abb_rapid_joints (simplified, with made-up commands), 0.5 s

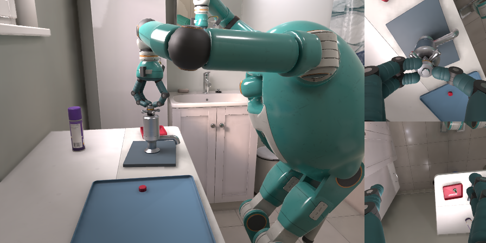R joints -60 105 125 124 -53 111 142, 275 -343 329, 0 0 -100, 0 100 0, 126, tips 0 -75 146, 12 74 147, -12 74 147. L joints 111 42 -66 95 -87 97 -136, 492 23 165, 1 -1 -100, -83 56 -1, 14, tips 0 18 129, 12 -12 131, -12 -14 131. Torso joints 400. Base. Camera 468 932 374, -8 -96 -28, -100 9 0
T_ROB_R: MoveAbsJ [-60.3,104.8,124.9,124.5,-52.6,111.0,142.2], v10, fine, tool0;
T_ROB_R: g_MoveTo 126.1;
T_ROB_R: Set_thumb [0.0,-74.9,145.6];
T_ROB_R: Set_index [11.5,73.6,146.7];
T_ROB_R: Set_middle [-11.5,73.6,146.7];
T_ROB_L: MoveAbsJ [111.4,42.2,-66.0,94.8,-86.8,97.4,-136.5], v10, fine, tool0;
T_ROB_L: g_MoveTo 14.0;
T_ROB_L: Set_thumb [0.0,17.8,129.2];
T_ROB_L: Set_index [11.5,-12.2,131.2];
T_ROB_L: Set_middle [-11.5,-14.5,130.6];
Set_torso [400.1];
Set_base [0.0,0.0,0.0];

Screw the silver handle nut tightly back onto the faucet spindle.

T_ROB_L: MoveAbsJ [111.2,42.0,-66.1,94.7,-86.9,97.3,-137.1], v10, fine, tool0;
T_ROB_L: g_MoveTo 27.0;
T_ROB_L: Set_thumb [0.0,24.9,129.0];
T_ROB_L: Set_index [11.5,-20.9,131.2];
T_ROB_L: Set_middle [-11.5,-22.1,130.5];
Set_base [0.0,0.1,0.0];
